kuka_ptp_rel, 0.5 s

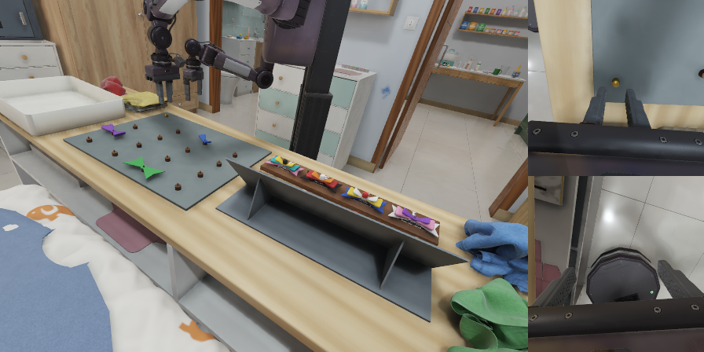R joints 5 0 -19 107 4 -112 30, 442 -111 805, 0 0 -100, -26 -96 0, 110. L joints 99 36 -113 97 -72 5 114, 489 169 856, -1 1 -100, 58 81 0, 25. Torso joints 697. Base. Camera 184 1130 1157, -9 -84 -53, -99 3 12

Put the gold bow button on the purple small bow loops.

R: PTP_REL {A1 0.01, A2 -0.03, A3 0.08, A4 -0.06, A5 0.00, A6 0.03, A7 -0.07}
L: PTP_REL {A1 -0.25, A2 -0.61, A3 0.28, A4 -0.66, A5 -0.16, A6 0.07, A7 0.00}
